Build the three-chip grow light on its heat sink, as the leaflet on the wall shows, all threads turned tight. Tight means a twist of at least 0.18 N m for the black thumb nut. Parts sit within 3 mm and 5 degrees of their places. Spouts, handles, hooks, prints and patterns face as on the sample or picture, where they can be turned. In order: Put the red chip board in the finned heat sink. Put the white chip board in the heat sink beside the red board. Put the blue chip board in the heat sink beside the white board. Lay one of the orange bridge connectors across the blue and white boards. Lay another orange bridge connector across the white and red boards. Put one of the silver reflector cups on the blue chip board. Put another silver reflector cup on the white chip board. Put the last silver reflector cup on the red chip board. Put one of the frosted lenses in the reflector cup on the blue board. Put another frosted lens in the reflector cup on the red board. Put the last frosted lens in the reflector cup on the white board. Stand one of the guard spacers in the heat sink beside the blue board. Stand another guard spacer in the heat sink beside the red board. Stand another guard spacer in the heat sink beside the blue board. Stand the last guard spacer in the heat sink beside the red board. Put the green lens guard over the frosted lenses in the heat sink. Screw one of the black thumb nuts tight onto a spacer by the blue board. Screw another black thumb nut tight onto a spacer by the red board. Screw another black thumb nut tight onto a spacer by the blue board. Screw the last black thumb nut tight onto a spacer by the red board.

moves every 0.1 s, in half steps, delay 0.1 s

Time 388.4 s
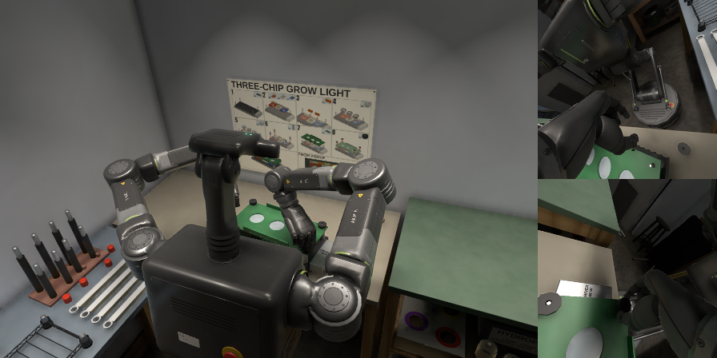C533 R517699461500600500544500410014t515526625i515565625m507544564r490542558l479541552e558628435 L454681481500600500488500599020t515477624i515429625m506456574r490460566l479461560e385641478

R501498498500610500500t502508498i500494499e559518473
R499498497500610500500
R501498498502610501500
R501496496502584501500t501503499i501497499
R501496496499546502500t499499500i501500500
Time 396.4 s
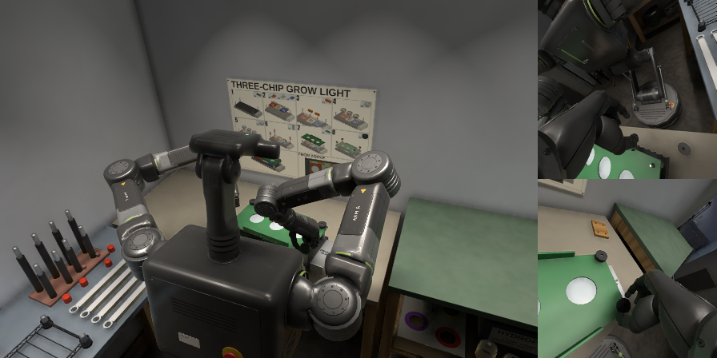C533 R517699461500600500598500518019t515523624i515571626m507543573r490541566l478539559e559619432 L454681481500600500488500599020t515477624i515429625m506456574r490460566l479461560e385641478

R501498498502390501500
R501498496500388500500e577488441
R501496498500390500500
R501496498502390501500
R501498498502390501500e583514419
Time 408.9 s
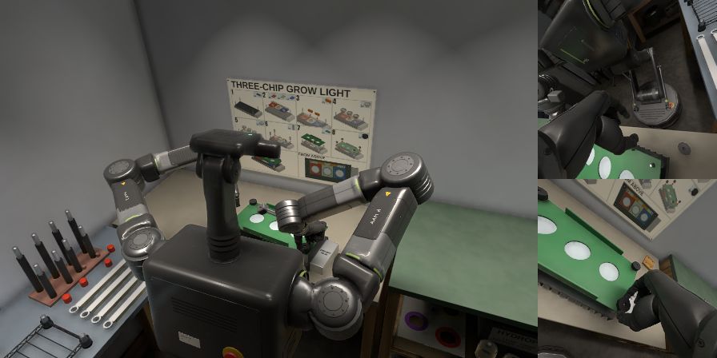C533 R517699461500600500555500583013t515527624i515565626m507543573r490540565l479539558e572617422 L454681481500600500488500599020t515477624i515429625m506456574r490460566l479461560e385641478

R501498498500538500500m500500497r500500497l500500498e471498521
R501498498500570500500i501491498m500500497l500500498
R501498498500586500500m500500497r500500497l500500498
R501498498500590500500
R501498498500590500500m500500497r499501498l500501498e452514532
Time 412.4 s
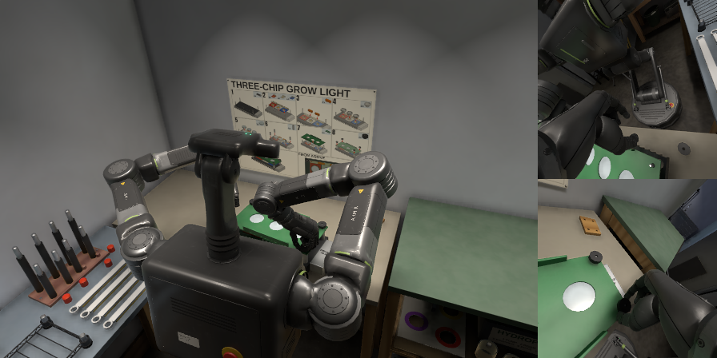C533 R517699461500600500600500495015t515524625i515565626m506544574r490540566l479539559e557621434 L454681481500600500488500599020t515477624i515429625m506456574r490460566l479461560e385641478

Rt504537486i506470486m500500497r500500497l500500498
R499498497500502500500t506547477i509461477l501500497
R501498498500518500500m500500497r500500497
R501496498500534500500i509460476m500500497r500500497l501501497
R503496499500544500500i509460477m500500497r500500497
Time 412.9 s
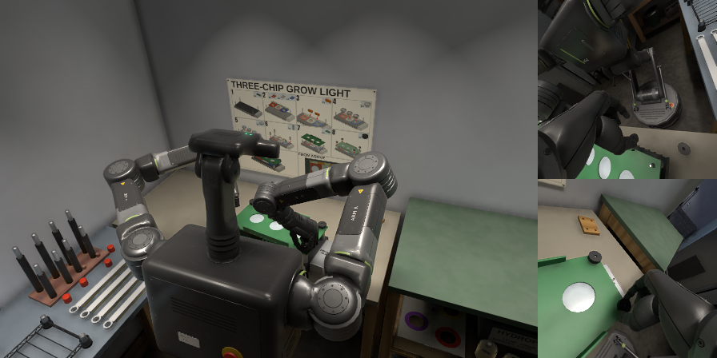C533 R517699461500600500600500491011t515527625i515562625m506544571r490540563l479539557e556622434 L454681481500600500488500599020t515477624i515429625m506456574r490460566l479461560e385641478

R503496497500546500500m500500497r500500497l500500498e489506507
R501496496500544500500m500500497r500500497l500500498
R501496496502542501500
R501498496502542501500m500500497r500501497l500501498
R501496496500540500500
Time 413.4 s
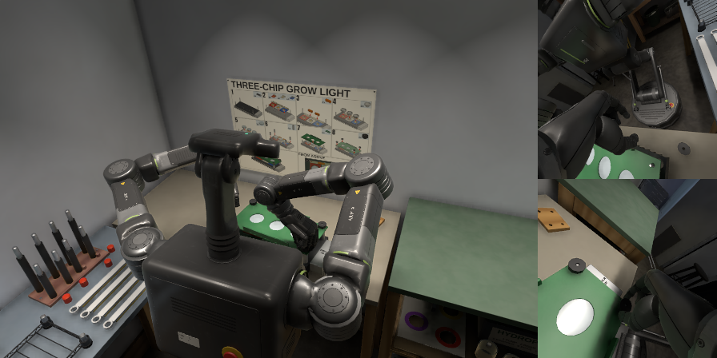C533 R517699461500600500589500455011t512528624i515563625m506544567r490540559l479540553e555624435 L454681481500600500488500599020t515477624i515429625m506456574r490460566l479461560e385641478

R501496496500538500500t510545478m500500497
R501496496500534500500m500501498r499501499l500501499
R501496496500530500500
R501498496500526500500t512545478m500501499r500501499l500501499
R501498496499516502500
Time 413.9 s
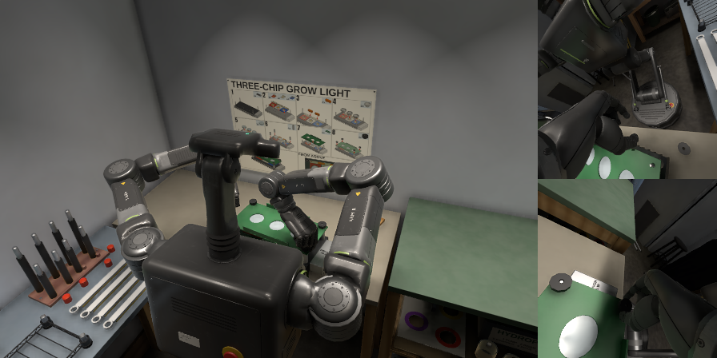C533 R517699461500600500571500430011t510528624i516563625m506545563r490541557l478541551e555626436 L454681481500600500488500599020t515477624i515429625m506456574r490460566l479461560e385641478

Rt514545478r500502499
hold
hold
R501496498500510500500
R501496498500520500500
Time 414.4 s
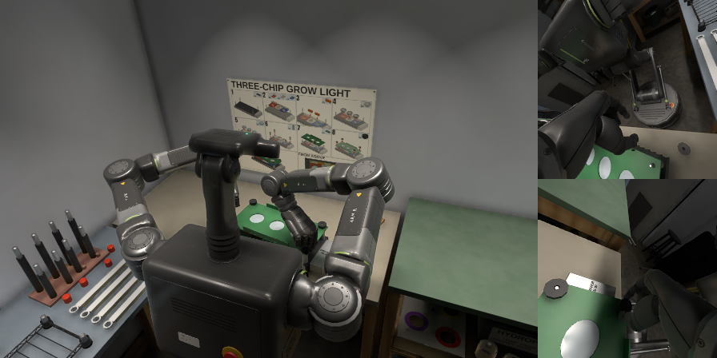C533 R517699461500600499566500425012t511528624i516563625m506545563r490543556l478542551e556627436 L454681481500600500488500599020t515477624i515429625m506456574r490460566l479461560e385641478

R501498498502526501500
R503496499502524501500
R503496499500524500500t514545477
R503498499500524500500
R503496499500524500500
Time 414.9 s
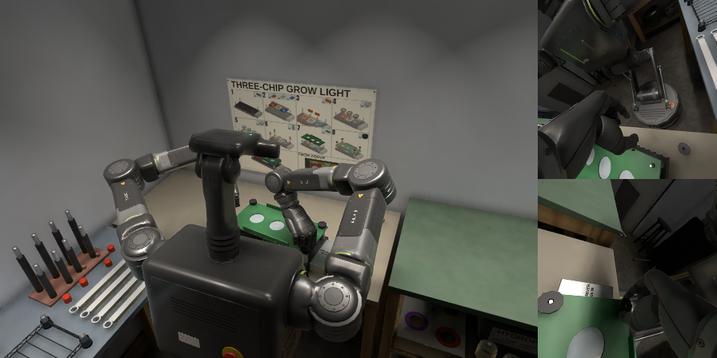C533 R517699461500600500552500415012t511528624i516563625m506545563r490543556l478542551e557628435 L454681481500600500488500599020t515477624i515429625m506456574r490460566l479461560e385641478

R503496499502522501500
R503498499500522500500
R503496499500522500500
R503496499500520500500
R503496499502518501500
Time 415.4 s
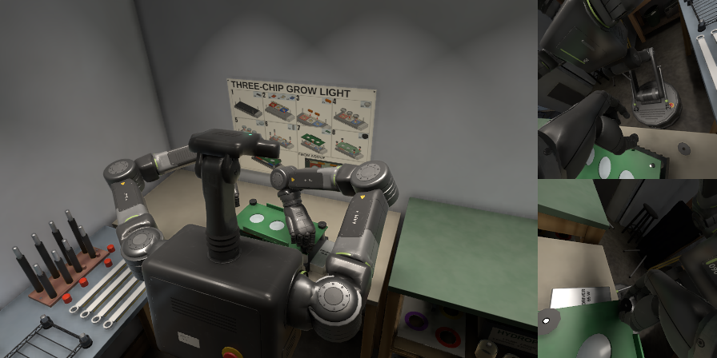C533 R517699461500600499535499406012t511528624i516563626m506545563r490543556l478542551e559629435 L454681481500600500488500599020t515477624i515429625m506456574r490460566l479461560e385641478

R503496499502516501500t516545477i509460477
R503496499502514501500e503496499
R502496501500510500500
hold
R503496499
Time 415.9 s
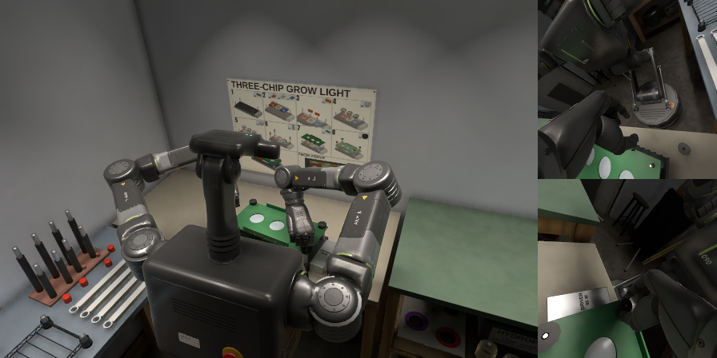C533 R517699461500600500524500403011t511528624i515564625m506545563r490543556l478542551e560629435 L454681481500600500488500599020t515477624i515429625m506456574r490460566l479461560e385641478

hold
Rt517544477
R503496499502506501500
R503496499502516501500
R504496499501524498500
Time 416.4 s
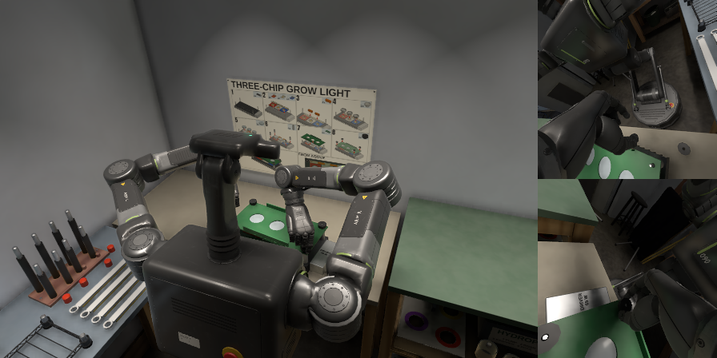C533 R517699461499600500522500402011t513528624i515564626m506545563r490543556l478542551e560629434 L454681481500600500488500599020t515477624i515429625m506456574r490460566l479461560e385641478

R504498499501526498500
R503498499500526500500
R503496499502524501500
R503496499502522501500
R503496499500520500500
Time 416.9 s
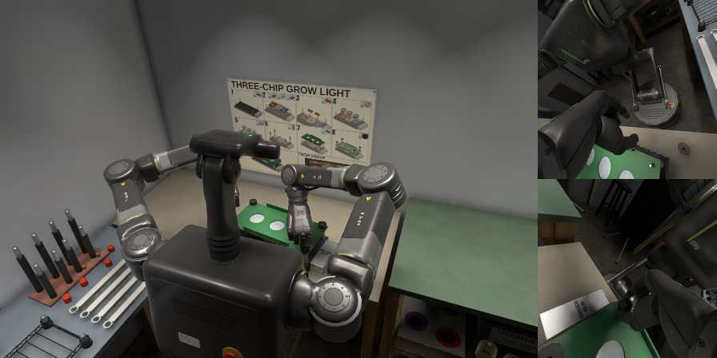C533 R517699461500600500502500400011t512528624i515564625m506545563r490543556l478542551e562629433 L454681481500600500488500599020t515477624i515429625m506456574r490460566l479461560e385641478

R503496499500516500500
Rt517545476i509460478
hold
hold
Rt510524492i503478492 L495510502500506500500t500503500i500497500
Rt499500500i500499500 L486526510500514500500
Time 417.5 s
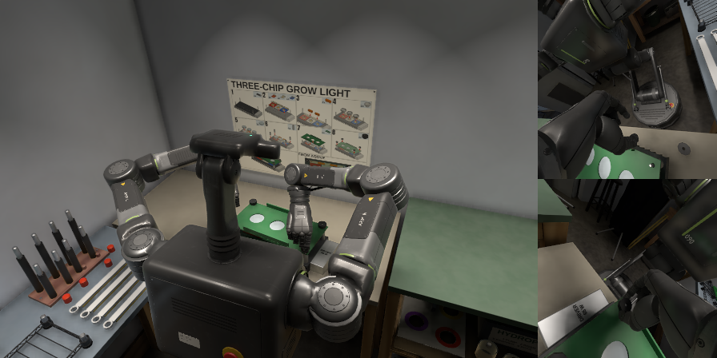C533 R517699461500600500495500400011t512528624i515564626m506545563r490543556l478542551e564629433 L454681481500600500488500599020t515477624i515429625m506456574r490460566l479461560e385641478

Rt500499500i500501500 L473552520500524500500i500498500
R502494501t501499500i500501500 L464570529502532501500
Rt502499500i500501500 L457584535502538501500e505528504
R501492498t502498500i500502500 L455584537500540500500
R499480496t502494500i500506499m500499504r500498504l500499503 L456580533500538500500
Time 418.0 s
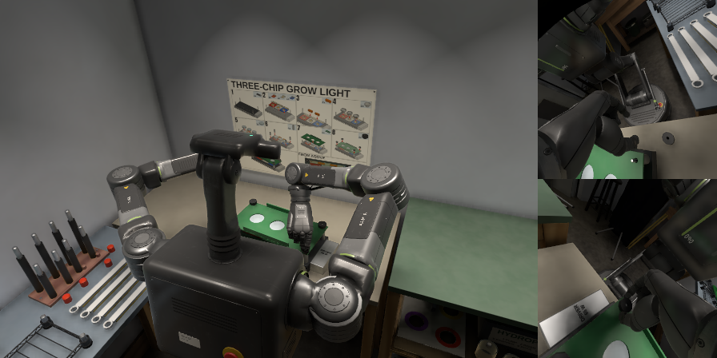C533 R518699461500600500494500400015t511526624i515568626m506545563r490543556l478542551e564629432 L447694487500600500509500600024t515480624i515426626m506456574r490460566l479461560e385647479

R496466488t502495500i500506499m500498507 L463572527502534501500e508518503
R487452465t502498500i500503499m500498507r500498507l501498506 L479552516502522501500e508504503
R476442438i500499500m500500506r500500504l500499504 L492532505e506496502
R466440417t501501500m500500505r500500504l500500503 L501514498e507498505
R463442410r500500502l500500502 L501506498
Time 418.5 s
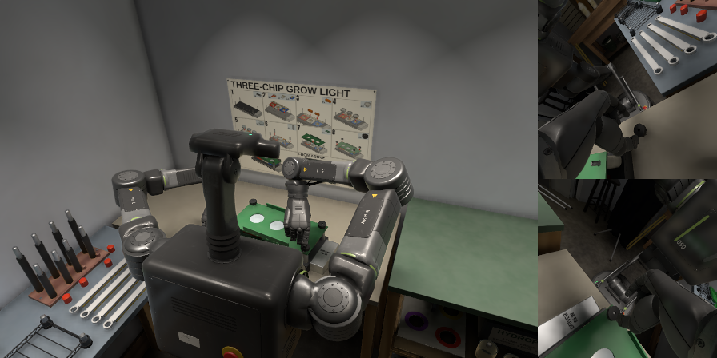C533 R515690455500600500494500400021t514522624i515572625m506543570r490541562l478540556e566623429 L439711493500600499532500595024t515480624i515426626m506456574r490460566l479461560e386650479

R463446410r500500502e508452471 L503502499
R464452417r500500502 L501502498
R474478437l501500501
R486504463r500499501
R495510485r500499501
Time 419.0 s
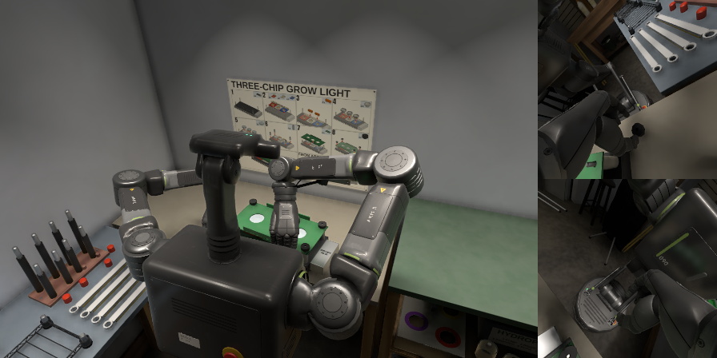C533 R506679435500600501494501400020t514522624i515571625m507543574r490541565l478539558e568613423 L439712493500600500532500595024t515480624i515426626m506456574r490460566l479461560e386650479

R499504496l500500501
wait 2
L501496498
hold
R501500498
R499500497
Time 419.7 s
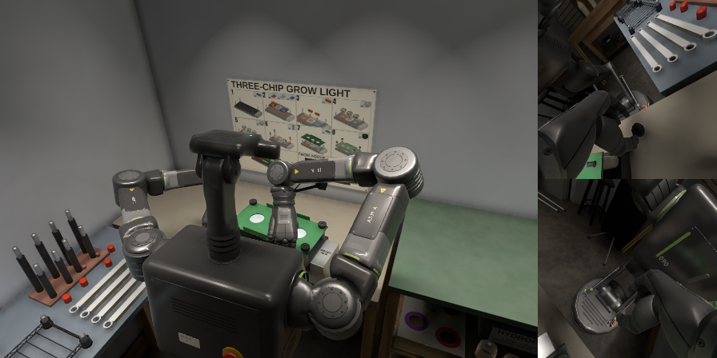C533 R505681434500600500494500400020t514522624i515571625m507543574r490540566l479539560e568613423 L439712493500600500532500595024t515480624i515426626m506456574r490460566l479461560e386650479

hold
hold
hold
L503510499
L502522501
L502530501
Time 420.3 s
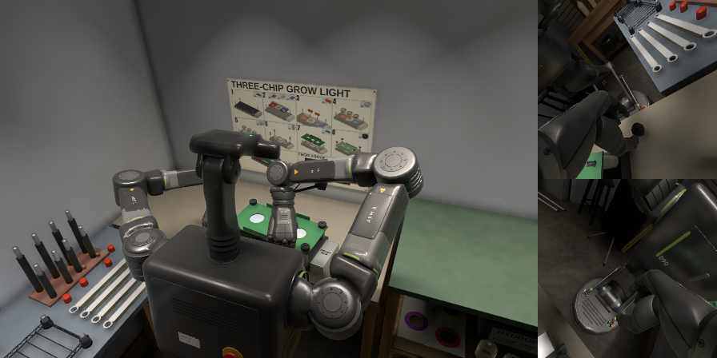C533 R505681434500600500494500400020t514522624i515571625m507543574r490540566l479539560e567614424 L439713493500600500532500595024t515480624i515426626m506456574r490460566l479461560e386651479

L502528501
L503520499
L501510498
L501502498
hold
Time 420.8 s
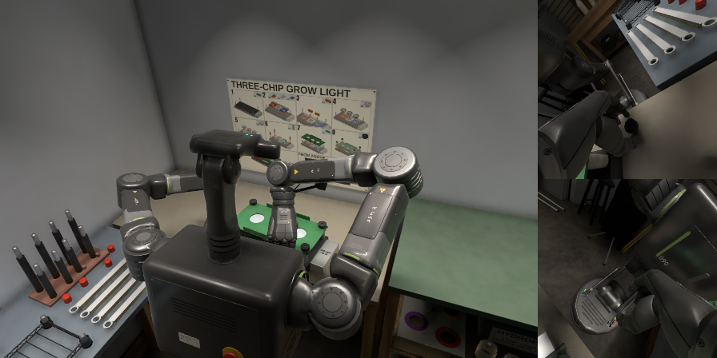C533 R505681434500600500494500400020t514522624i515571625m507543574r490540566l479539560e567614424 L440719494500600500532500595024t515480624i515426626m506456574r490460566l479461560e388653480

hold
Lt500497500i500503500
Lt500495500i500505500
Li500505500
Lt500496500i500506500
Lt500497501i500506500
